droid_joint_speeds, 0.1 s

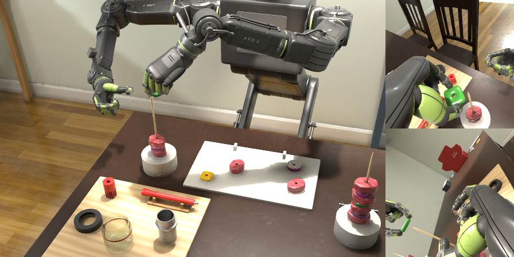R joints 80 81 -100 100 -141 -33 -41, 511 -285 211, 18 98 13, 98 -17 -6, 34, tips 16 13 109, 15 81 110, 7 43 74, -10 40 66, -21 39 60. L joints 100 2 -73 63 87 -68 40, 541 -155 285, -19 -32 -93, -86 51 0, 18, tips 16 -24 124, 15 -70 125, 7 -45 64, -10 -42 57, -21 -41 52. Torso joints 287. Base. Camera 1466 360 917, -74 -34 -59, -38 92 -5

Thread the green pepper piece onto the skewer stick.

[0.00, 0.00, 0.00, 0.01, 0.00, 0.01, 0.00, 0.65, 0.000, 0.000, 0.000, 0.000, 0.000, 0.000, 0.000, 0.000, 0.000, 0.000, 0.000, 0.000, 0.000, 0.000, 0.000, -0.01, -0.13, -0.02, -0.01, -0.08, 0.04, 0.13, 0.98, 0.000, 0.000, 0.000, 0.000, 0.000, 0.000, 0.000, 0.000, 0.000, 0.000, 0.000, 0.000, 0.000, 0.000, 0.000, 0.000, 0.000, 0.000, 0.00]
